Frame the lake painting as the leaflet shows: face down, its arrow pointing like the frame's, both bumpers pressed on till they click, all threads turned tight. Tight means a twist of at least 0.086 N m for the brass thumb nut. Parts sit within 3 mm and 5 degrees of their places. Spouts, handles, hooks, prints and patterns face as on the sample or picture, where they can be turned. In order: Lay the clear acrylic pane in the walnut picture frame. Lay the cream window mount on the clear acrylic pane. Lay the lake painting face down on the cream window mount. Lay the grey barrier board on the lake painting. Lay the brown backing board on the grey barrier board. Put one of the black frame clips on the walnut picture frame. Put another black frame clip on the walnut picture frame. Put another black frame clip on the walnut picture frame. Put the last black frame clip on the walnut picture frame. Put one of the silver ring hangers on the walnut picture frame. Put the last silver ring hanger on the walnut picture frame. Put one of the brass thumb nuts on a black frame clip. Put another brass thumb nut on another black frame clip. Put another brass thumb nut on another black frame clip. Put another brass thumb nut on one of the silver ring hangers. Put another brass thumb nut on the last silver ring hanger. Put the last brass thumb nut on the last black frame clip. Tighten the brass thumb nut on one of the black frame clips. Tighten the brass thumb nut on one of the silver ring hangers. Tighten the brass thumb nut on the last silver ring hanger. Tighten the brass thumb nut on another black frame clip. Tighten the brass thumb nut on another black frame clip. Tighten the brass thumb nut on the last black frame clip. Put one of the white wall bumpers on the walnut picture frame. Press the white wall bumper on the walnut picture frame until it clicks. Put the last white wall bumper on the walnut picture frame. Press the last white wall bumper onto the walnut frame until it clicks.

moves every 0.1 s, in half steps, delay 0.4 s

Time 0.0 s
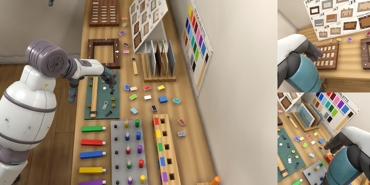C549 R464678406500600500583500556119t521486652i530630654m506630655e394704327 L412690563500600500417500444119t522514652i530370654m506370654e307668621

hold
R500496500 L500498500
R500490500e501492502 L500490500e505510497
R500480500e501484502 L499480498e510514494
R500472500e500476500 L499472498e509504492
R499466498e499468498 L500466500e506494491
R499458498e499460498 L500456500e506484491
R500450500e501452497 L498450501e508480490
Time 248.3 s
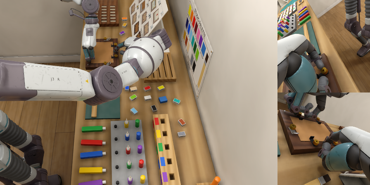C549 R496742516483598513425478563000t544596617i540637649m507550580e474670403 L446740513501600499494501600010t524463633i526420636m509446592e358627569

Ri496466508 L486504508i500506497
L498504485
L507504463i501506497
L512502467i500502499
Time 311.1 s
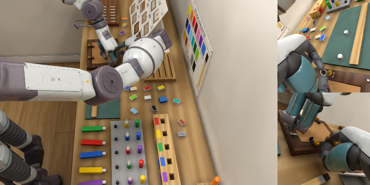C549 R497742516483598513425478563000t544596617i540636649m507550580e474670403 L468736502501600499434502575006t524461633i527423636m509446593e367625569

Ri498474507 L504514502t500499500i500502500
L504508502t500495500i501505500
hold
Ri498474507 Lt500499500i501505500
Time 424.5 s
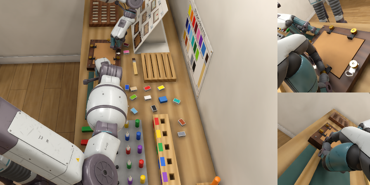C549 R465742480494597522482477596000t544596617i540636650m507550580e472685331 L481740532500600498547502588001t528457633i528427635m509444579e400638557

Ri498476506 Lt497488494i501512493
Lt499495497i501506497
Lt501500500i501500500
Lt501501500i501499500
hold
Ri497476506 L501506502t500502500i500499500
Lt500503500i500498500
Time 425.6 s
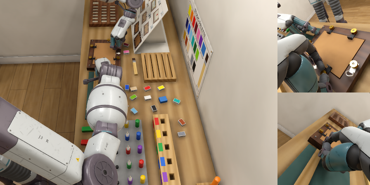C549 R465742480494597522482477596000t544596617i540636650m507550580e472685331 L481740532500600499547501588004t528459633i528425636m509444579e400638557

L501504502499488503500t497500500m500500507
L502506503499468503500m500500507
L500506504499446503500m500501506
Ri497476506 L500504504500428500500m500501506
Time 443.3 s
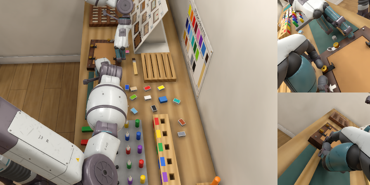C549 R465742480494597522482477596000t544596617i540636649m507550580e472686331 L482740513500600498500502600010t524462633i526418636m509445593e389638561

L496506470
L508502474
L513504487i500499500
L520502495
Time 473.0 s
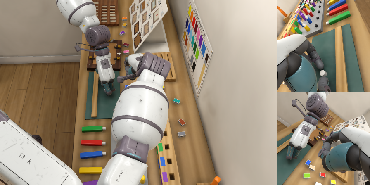C549 R503695434497599514481486597000t544596617i540636649m507550580e482651294 L468744462501600499459502591010t524464633i526420635m509446592e390639560

hold
Li501505500
Li501505500
Lt500498500i500505500
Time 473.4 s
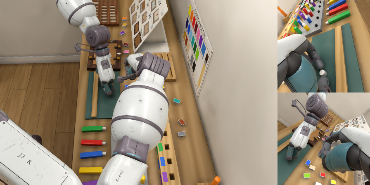C549 R503695434497599514481486597000t544596617i540636649m507550580e482651294 L468744462501600499459502591007t524462633i526422635m509446592e390639560

Lt500502500i500501500
Lt500499499i500501499m500500499
Lt501497497i501503497m500500496
Lt501495497i501504497
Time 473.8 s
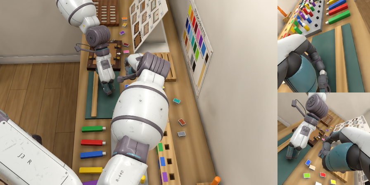C549 R503695434497599514481486597000t544596617i540636649m507550580e482651294 L468744462501600499459502591001t524458633i527427636m509446592e390639560

Lm500500496
Lt500495499i500505499m500500496
Lm500500496
Lm500500496
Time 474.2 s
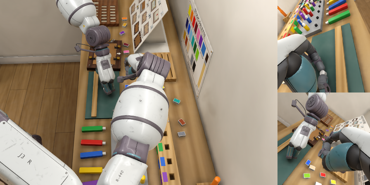C549 R503695434497599514481486597000t544596617i540636649m507550580e482651294 L468744462501600499459502591000t525458632i527428634m509446589e390639560

Lt501494498i501506498m500500496
hold
L500498500m500500496
L500494500
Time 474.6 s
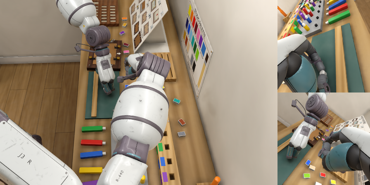C549 R503695434497599514481486597000t544596617i540636649m507550580e482651294 L468744462501600499459502591000t524457633i527429635m509446585e390639560

L499484503
L500476507498502501500m500498498
L502470522498508501500
L502468541500516500500
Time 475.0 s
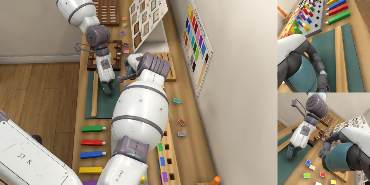C549 R503695434497599514481486597000t544596617i540636649m507550580e482651294 L468743462501600499459502591000t524457633i527429635m509446580e390638560

L499470564500524500500
L494476579500532500500
L490478591500536500500
L488482594501538502500e480480510
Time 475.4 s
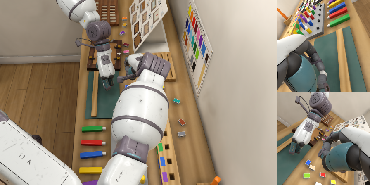C549 R503695434497599514481486597000t544596617i540636649m507550580e482651294 L468737467501600498465502594001t524457633i527429635m509444578e387635562

L484484597501538502500e484480508
L479486595501538502500e484484508
L472490595501538502500e485486507
L468492593502538503500
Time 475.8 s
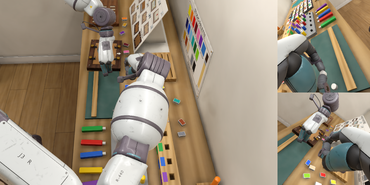C549 R503695434497599514481486597000t544596617i540636649m507550580e482651294 L467732486501600498490502599001t524457633i527429635m509444578e381631565

L468492593502538503500
L465498592502538503500
L463502593501538502500
L465506592503538501500
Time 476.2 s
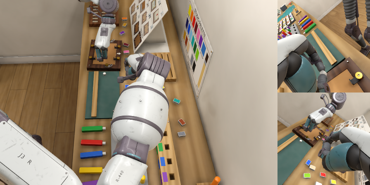C549 R503695434497599514481486597000t544596617i540636649m507550580e482651294 L461729506501600497519502598001t524457633i527429635m509444578e377627567

L467518588504536502500
L473526582504536502500
L481532568504530502500e518502496
L490534548503522501500
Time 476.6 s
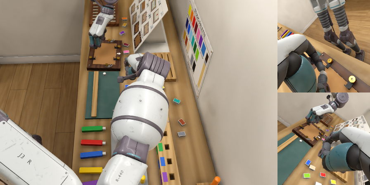C549 R503695434497599514481486597000t544596617i540636649m507550580e482651294 L454729526500600497546503589001t524457633i527429635m509444578e374626568

L496526528503514501500
L497518511
hold
L498502501
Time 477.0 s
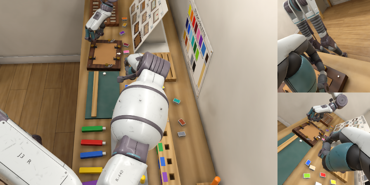C549 R503694434497599514481486597000t544596617i540636649m507550580e481651294 L450735541500600497564502577001t524457633i527429635m509444578e376627567

hold
hold
L493502504
L486502508
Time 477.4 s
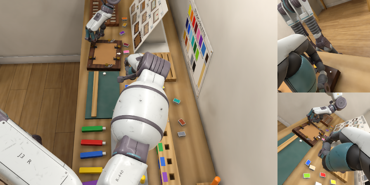C549 R503695434497599514481486597000t544596617i540636649m507550580e481651294 L450737542499600498566502575001t524457633i527429635m509444578e377628567

L485502509
L487502506
L492504502
L497506502
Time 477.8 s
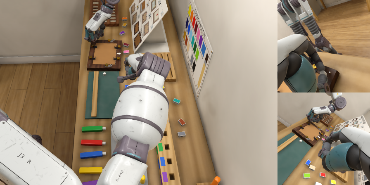C549 R503695434497599514481486597000t544596617i540636649m507550580e481651294 L448738543499600499566502575001t524457633i527429635m509444578e376627567

L499506503
L500508500
L500508500
L500508500t501496499i501505498
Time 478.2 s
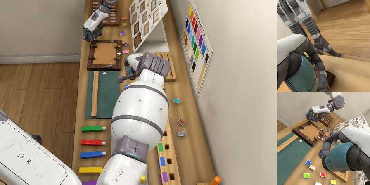C549 R503695434497599514481486597000t544596617i540636649m507550580e481651294 L446738544499600499566502575001t524457633i527429635m509444578e375627567

Lt500499499i500502499
Lt500501500i500499500
hold
L500500500t500501500i500499500
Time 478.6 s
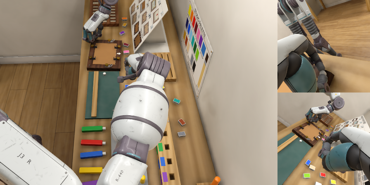C549 R503695434497599514481486597000t544596617i540636649m507550580e481651294 L446740544499600498566502575001t524457633i527429635m509444578e375628567

Lt500501500i500499500
Lt500503500i499497500
Lt501507500i499492499m500501504
Lt500506500m500502509
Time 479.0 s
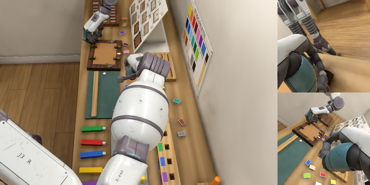C549 R503695434497599514481486597000t544596617i540636649m507550580e481651294 L446740544499600499566502575003t524459633i527427636m509444578e375628567

Lt500503500m500502509
Lt500499500i500499500m500501509
L500492500m499500506
L502484499
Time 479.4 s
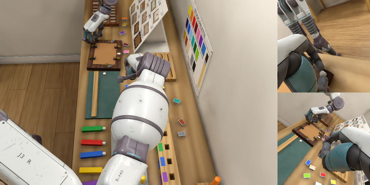C549 R503695434497599514481486597000t544596617i540636649m507550580e481651294 L446740544499600499566502575011t524464633i526421635m509445582e375628567

L505478497m500499502
L508478490
L512482488m500500501
L513488490
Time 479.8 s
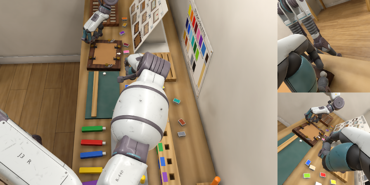C549 R503695434497599514481486597000t544596617i540636649m507550580e481651294 L446739544499600499566502575010t524464633i526420635m508446591e375628567

L509494495
L503498498
hold
hold
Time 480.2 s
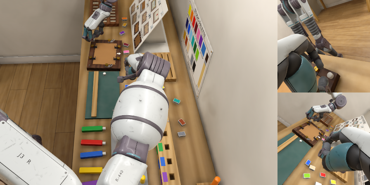C549 R503695434497599514481486597000t544596617i540636649m507550580e481651294 L448735542499600499566502575010t524463633i526420635m508446593e375627567

L497502502t500498500i500503500
L494504506t500496500i500505500
L493506507
L491506508i500505500
L491504508t500498500i500505500
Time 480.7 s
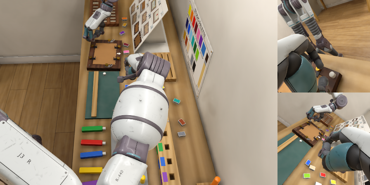C549 R503695434497599514481486597000t544596617i540636649m507550580e481651294 L449735542499600499566502575010t524463633i526420635m508446593e376627567

L493504507
Lt500497500i501505500
L498502501t500497500i501505500
L500504500t500496500i501505500
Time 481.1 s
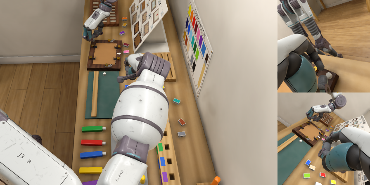C549 R503695434497599514481486597000t544596617i540636649m507550580e481651294 L447736543499600499566502575003t524459633i527426635m508446593e374627567

L500506500t500496500i500505500
L500506500t500496500i500503500
Lt500496500
Lt500496500
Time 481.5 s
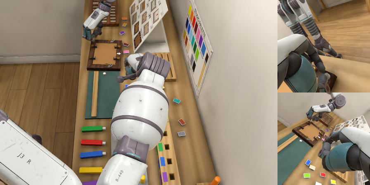C549 R503695434497599514481486597000t544596617i540636649m507550580e481651294 L446736544499600499566502575000t524456633i528432635m508446593e374627567

Lt500496500
Lt501498499i501503499
L500506500m500500497
L500510500m500501496
L500514500t500499499i500502499
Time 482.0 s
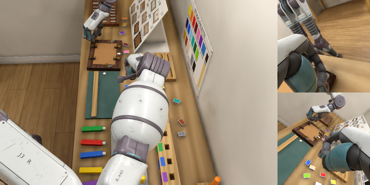C549 R503695434497599514481486597000t544596617i540636649m507550580e481651294 L446737544499600499566502575000t524451633i528434636m508446593e374627567

L500516500t500496498i500504498m500500497
L500520500t501489495i501510495m500499497
L501524502t503484492i503515492m500500496
L501528502m500500496
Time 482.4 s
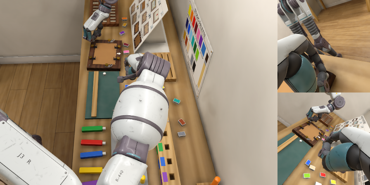C549 R503694434497599514481486597000t544596617i540636649m507550580e481651294 L446738544499600499566502575000t524452633i528436635m508447589e375628567

L501530502m500500496
L499534503m500500496
Lm500500496
L499536503m500499497
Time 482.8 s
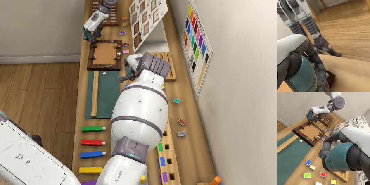C549 R502695434497599514481486597000t544596617i540636649m507550580e481651294 L446739544499600499566502575000t524451631i528436633m508446585e375628567

hold
Lm500498498
hold
hold
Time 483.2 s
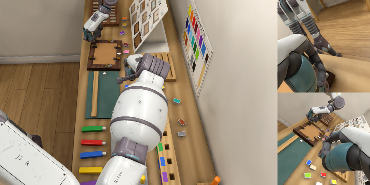C549 R502695433497599514481486597000t544596617i540636649m507550580e481651294 L446739544499600499566501575000t524451630i528436632m508445580e375628567

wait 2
L500522504t500503503i499498504m500502515
L500508504t500504503i499492504m500502511
L501494502t500507502i498488503
L503482501t500510502i498485502m500500503
L507476496t500511501i498486501m500500503
L510476489t500507500i499493500
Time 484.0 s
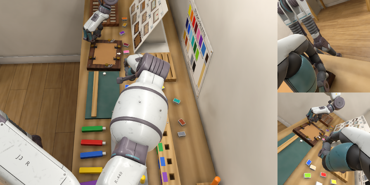C549 R502695434497599514481486597000t544596617i540636649m507550580e481651294 L446739544499600499566502575000t524451631i528437633m509446585e375628567

L512488485i499498500
L512498488i500501500
Lm500500501
L502504499
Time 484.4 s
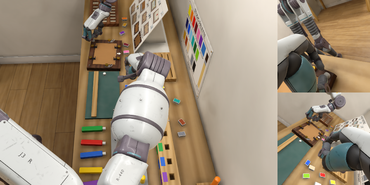C549 R503694434497599514481486597000t544596617i540636649m507550580e482651294 L447735544499600499566502575009t524462633i526420635m509446592e374627568

hold
hold
hold
hold
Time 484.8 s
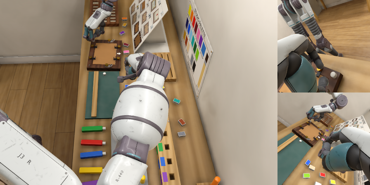C549 R503694434497599514481486597000t544596617i540636649m507550580e482651294 L449734542499600499566502575011t524464633i526420635m509446593e375627567

hold
hold
hold
L506498494
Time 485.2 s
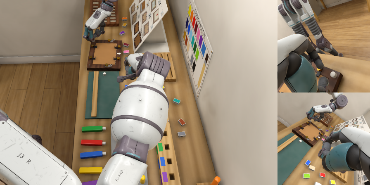C549 R503694434497599514481486597000t544596617i540636649m507550580e481651294 L449734541499600499566502575011t524464633i526420635m509446593e375627567

L514492484500502500500t501496499i501504498m500500499
L526484470500504500500t500499500i500501500m500499500
L536480455501506502500t500498499i500503499m500500499
L537478438501506502500t501494498i501506498m500500497
L532480422500506500500t500501500i500500501m500500501
L524488413498506501500t500501501m500500501e539502490
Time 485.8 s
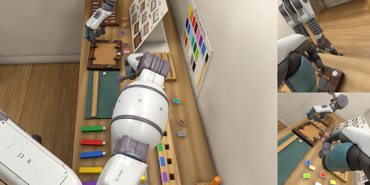C549 R503694434497599514481486597000t544596617i540636649m507550580e481651294 L451733539499600499567502575008t524463632i526422634m509446593e378627567

L519496409498506501500t499503502i499496502
L514504409500506500500
L513510407499508498500
L514516409498508501500
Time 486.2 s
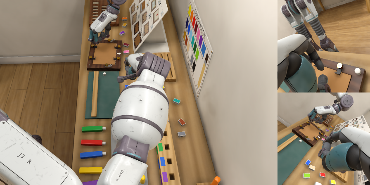C549 R503695434497599514481486597000t544596617i540636649m507550580e482651294 L459728524499600499570501571005t525460631i527424634m509446592e386628564

L517520410498506501500
L520524415500506500500
L521528424500506500500e552522470
L520528441e544518473
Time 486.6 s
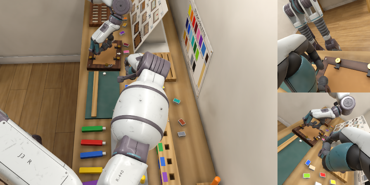C549 R503694434497599514481486597000t544596617i540636649m507550580e482651294 L462729504499600499574501567008t524462633i526422635m509446593e396631560

L516524457499502498500
L507520477
L500514493
L500506500
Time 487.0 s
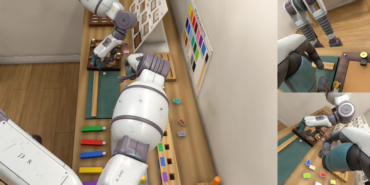C549 R503695434497599514481486597000t544596617i540636649m507550580e482651294 L466734486498600500577502564008t524462633i526422635m509446593e407636554

L500502500
hold
hold
hold
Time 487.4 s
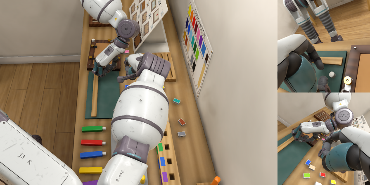C549 R503695434497599514481486597000t544596617i540636649m507550580e482651294 L467738482498600500577501564008t524462633i526422635m509446593e409638552

hold
L501500502
L501498502
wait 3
L496506505
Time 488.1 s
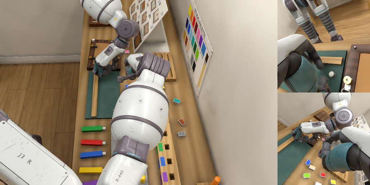C549 R503695434497599514481486597000t544596617i540636649m507550580e482651294 L468738482499600499577501564008t524462633i526422635m509446593e409638552

L492510510
L490512513
L491514512
L494516506
L497516502
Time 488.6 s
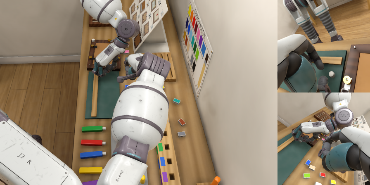C549 R503695434497599514481486597000t544596617i540636649m507550580e482651294 L467738483499600499577501564008t524462633i526422635m509446593e408639552

L500514500
L500512500
L500508500
hold
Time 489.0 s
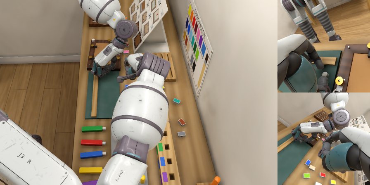C549 R503695434497599514481486597000t544596617i540636649m507550580e482651294 L465742485499600499577502564008t524462633i526422636m509446593e407640553

L500502500498500501500t500497500i500502500
Lt501493500i501505500
hold
L501502502t500496500i500505500
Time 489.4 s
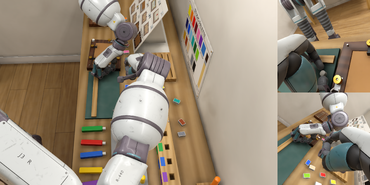C549 R503694434497599514481486597000t544596617i540636649m507550580e482651294 L465743485499600499577501564008t524462633i526422635m509446593e407641552

Lt500498500i501505500
Lt500502499i500502499
Lt501499498i501503497m500500497
Lt501496497i501505496m500501496
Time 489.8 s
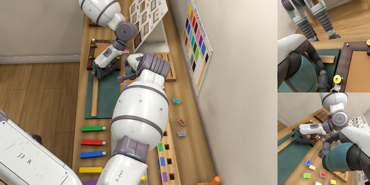C549 R503695434497599514481486597000t544596617i540636649m507550580e482651294 L465743485498600498577502564000t525456633i527425636m509446593e407641552

Li501504498
Lt500495498i500504499m500500496
Lm500500496
Lm500500496
